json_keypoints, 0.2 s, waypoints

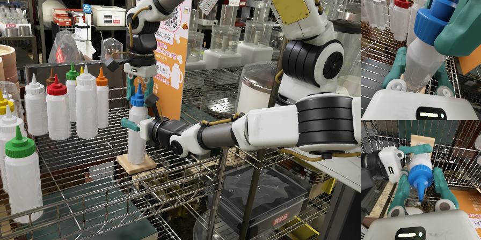R 341 -458 202, 0 1 -100, 39 -92 -1, 40. L 344 -468 133, 17 -98 -12, -98 -18 0, 46. Camera 721 236 500, -55 -73 -41, -82 56 9
{"right": {"points": [340.5, -458.5, 322.0, 329.1, -429.8, 202.1, 352.5, -485.5, 201.8]}, "left": {"points": [322.9, -350.4, 148.2, 311.2, -473.5, 133.3, 376.4, -461.8, 133.2]}}

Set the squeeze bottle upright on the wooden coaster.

{"right": {"points": [341.6, -458.2, 320.0, 322.5, -445.2, 200.1, 359.5, -469.9, 199.8]}, "left": {"points": [323.6, -350.6, 148.4, 319.1, -472.2, 134.0, 368.4, -463.8, 134.1]}}
